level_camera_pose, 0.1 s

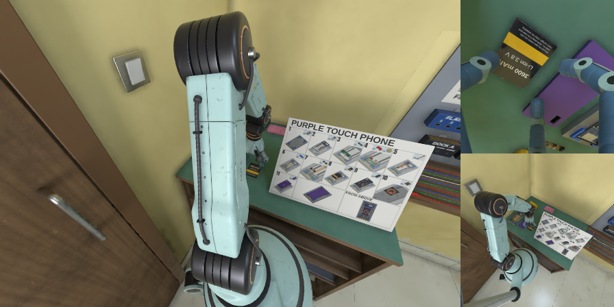R 84 558 540, -4 100 2, -94 -4 34, 64, tips 0 -52 146, 30 17 147, -29 17 147. Base. Head -97 43. Camera 599, 0 68 73, 100 0 0
R521639385496600502406496534064t500500500i500500500m500500500 B500500500 E500500

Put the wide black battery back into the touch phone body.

R522642385499600501409499542064
